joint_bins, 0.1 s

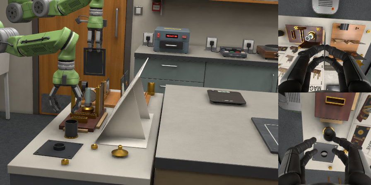R joints 23 -8 58 53 134 128 104, 486 -366 115, 0 0 -100, 99 13 0, 42, tips 19 -29 147, 18 29 147, -18 29 147, -18 -29 147. L joints -24 3 88 22 61 -149 -3, 513 5 287, -1 0 -100, -2 100 0, 0, tips 18 6 146, 18 -6 146, -18 -6 146, -18 6 145. Torso joints 818. Base. Camera 863 -1706 543, -8 97 -25, 99 9 6

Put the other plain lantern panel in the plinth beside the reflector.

128 129 127 127 128 128 128 85 128 128 128 128 128 128 128 128 128 128 128 128 128 128 127 130 127 129 125 0 128 128 128 128 128 128 128 128 128 128 128 128 128 128 128 128
